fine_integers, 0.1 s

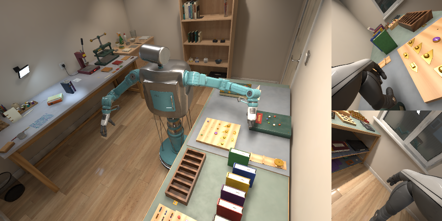R 464 -326 128, 0 0 -100, 100 0 0, 96, tips 15 -12 123, 21 106 124, 4 106 125. L 148 646 88, 2 2 -100, -99 -16 -3, 16, tips 17 -25 106, 17 -69 108, 6 -44 74. Base. Camera 1102 554 1014, -67 -38 -63, -37 92 -15
46446,-32583,12838,22201,22215,-11,9600,1501,-1199,12308,2122,10562,12426,403,10632,12533,14849,64626,8826,-23713,20180,-122,1566,1671,-2542,10644,1736,-6860,10797,630,-4357,7395,0,0,0

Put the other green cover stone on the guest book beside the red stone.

46433,-32600,12850,22202,22220,-2,9600,1500,-1198,12308,2123,10560,12426,403,10630,12534,17484,59050,8727,-21766,22262,-352,1593,1666,-2553,10639,1734,-6866,10792,632,-4365,7321,-8,9,3
